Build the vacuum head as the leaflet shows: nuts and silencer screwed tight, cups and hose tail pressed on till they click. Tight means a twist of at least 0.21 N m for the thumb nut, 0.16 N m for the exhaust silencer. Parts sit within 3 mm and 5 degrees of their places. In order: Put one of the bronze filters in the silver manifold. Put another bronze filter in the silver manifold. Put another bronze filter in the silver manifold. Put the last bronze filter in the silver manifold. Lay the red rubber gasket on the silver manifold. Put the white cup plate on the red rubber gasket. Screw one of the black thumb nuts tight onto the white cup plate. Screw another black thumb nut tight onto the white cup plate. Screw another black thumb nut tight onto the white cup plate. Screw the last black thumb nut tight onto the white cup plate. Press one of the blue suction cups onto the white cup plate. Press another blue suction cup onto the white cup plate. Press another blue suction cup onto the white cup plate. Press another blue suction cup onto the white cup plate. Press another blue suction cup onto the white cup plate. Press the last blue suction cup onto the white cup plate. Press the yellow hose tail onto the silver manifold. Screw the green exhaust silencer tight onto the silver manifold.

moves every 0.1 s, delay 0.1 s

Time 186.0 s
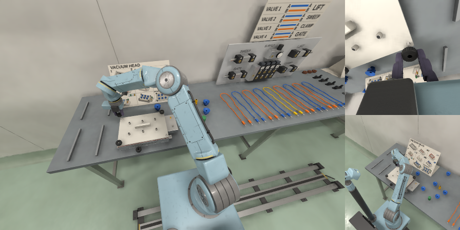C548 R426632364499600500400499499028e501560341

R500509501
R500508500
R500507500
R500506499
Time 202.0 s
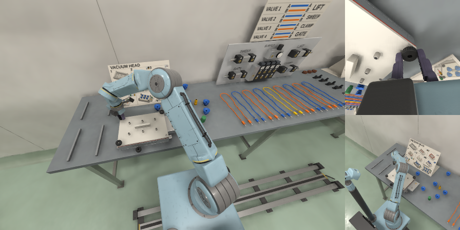C548 R425639363500600500417500555029e495557335

R495501496500551500490
R494501497500552500500
R494501498499552500500
R494501499499552500500
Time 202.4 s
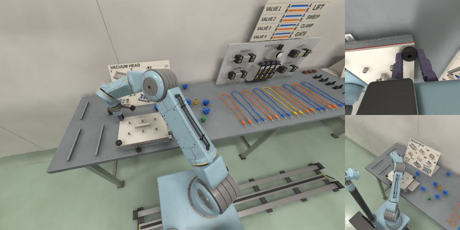C548 R423639361500600500490500599028e490555329

R494501500499552500500
R494501501499553500500
R494501502499553500500
R495501503499552500500
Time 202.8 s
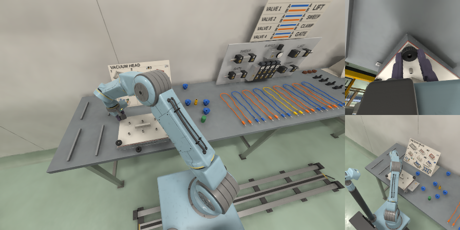C548 R420639362500600500565500576028e484555324

R496501504499552500500
R497501505499553500500
R498501505499552500500
R499501506499552500500
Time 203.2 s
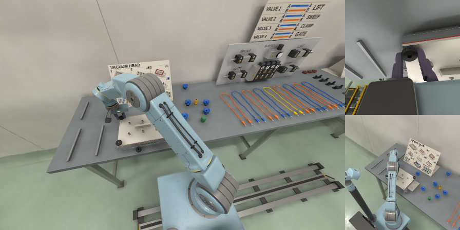C548 R418639364500600500600500507028e479556320

R501501506499553500500
R502501505499552500500
R503501505500553500500
R504501504500552500500e495501494
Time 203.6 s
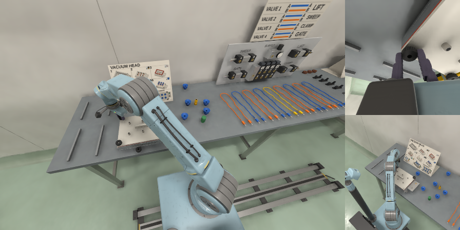C548 R419639367500600500574500433028e475557316

R505501503500553500500
R505501502500553500500
R506501501500552500500
R506501499500553500500
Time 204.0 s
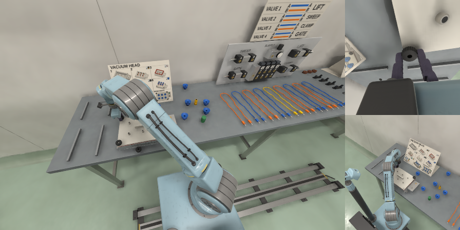C548 R422639368500600500503500400028e472557312

R505501499500545500500
R504501498500535500500
R502501498500521500500
R500501499500508500500
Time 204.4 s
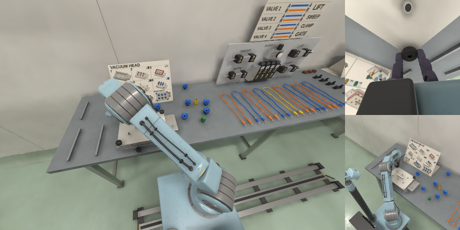C548 R424639368500600501451501413028e470557308

hold
hold
R499501499500500500514
R499501499500500500510
